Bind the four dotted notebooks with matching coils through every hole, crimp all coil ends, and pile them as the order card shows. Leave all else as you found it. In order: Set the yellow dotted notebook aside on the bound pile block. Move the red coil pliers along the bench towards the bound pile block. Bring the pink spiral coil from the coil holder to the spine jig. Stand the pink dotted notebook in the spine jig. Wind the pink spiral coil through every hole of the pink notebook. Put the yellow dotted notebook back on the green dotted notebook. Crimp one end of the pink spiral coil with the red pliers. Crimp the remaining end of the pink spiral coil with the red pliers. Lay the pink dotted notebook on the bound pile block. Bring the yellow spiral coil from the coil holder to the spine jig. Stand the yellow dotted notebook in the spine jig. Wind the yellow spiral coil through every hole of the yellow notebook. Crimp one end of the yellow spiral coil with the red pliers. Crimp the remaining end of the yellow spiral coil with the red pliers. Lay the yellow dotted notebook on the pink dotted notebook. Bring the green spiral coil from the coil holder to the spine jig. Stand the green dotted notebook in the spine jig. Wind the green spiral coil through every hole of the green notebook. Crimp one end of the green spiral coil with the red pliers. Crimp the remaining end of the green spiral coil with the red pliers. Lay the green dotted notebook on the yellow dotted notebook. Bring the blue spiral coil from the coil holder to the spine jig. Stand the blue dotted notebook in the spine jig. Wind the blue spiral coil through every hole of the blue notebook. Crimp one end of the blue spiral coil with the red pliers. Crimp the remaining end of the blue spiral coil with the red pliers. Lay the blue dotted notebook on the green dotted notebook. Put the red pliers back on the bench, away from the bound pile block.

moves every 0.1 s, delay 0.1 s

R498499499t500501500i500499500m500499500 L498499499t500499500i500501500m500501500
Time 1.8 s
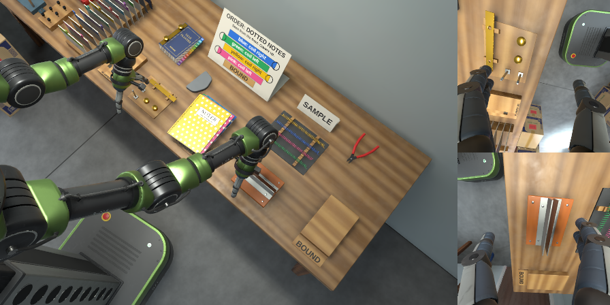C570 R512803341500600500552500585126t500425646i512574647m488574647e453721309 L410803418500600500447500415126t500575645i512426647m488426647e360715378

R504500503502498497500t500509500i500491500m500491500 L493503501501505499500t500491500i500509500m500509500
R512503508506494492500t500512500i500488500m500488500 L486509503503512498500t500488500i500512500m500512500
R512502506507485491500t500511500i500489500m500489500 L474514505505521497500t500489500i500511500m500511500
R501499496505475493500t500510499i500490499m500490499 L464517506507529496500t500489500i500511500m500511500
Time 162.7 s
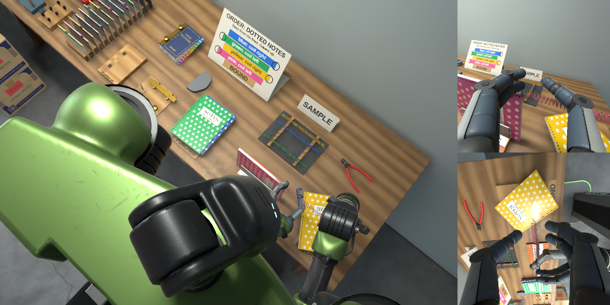C570 R574776301499600500434500425036t500472645i512526646m488526647e532738209 L547787325541499591591500459026t500522645i512479647m488479647e443739309

L530499545
L529499547
L521496533
L508493514
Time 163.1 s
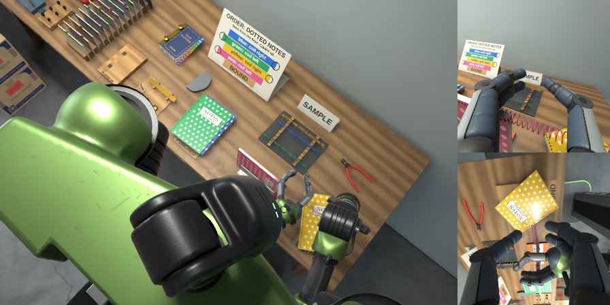C570 R574776301499600500434500425036t500472645i512526646m488526647e532738209 L556787339540499592592500460026t500522645i512479647m488479647e447740305

L491493487
L477495466
L468500453
L467502452
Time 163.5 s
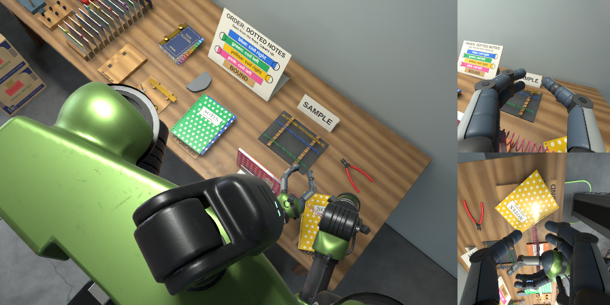C570 R574777302499600500434500425036t500472645i512526646m488526647e532738209 L554785335540500591591500460026t500522645i512479647m488479647e443740307

L476502465
hold
L496500494
hold
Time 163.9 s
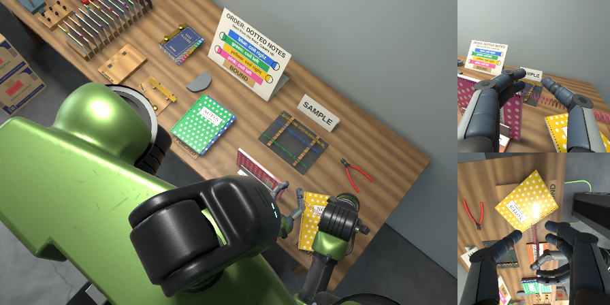C570 R574776301499600500434500425036t500472645i512526646m488526647e532738209 L547785324541499591591500459026t500522645i512479647m488479647e442739311

hold
hold
hold
hold
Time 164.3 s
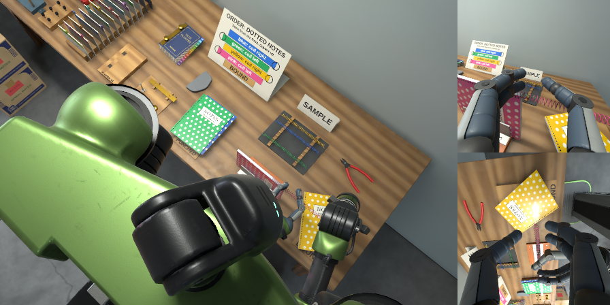C570 R574776302499600500434500425036t500472645i512526646m488526647e532738209 L547786324540499591591500460026t500522645i512479647m488479647e442739311

hold
hold
hold
hold
hold
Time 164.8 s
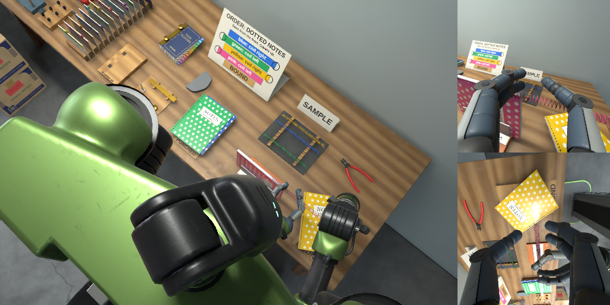C570 R574776301499600500434500425036t500472645i512526646m488526647e532738209 L547786324540499591591500460026t500522645i512479647m488479647e442739311

hold
hold
L500500499
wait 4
L501503501
L503506505499500501500
L512505519
L522502534
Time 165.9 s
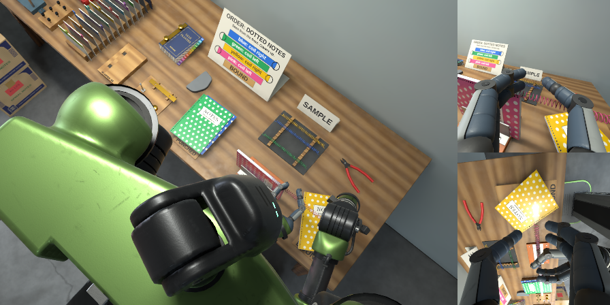C570 R574776301499600500434500425036t500472645i512526646m488526647e532738209 L548787326540500591591500460026t500522645i512479647m488479647e443739310

L529500546
L530499547
L521497534500500500500
L508493514
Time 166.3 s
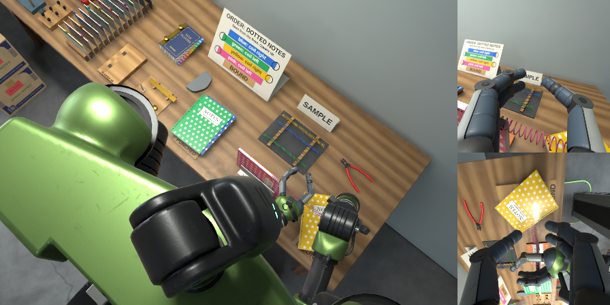C570 R574776301499600500434500425036t500472645i512526646m488526647e532738209 L557787340540501592592501460026t500522645i512479647m488479647e447740305

L491493487
L477494465
L468499453
L467502452
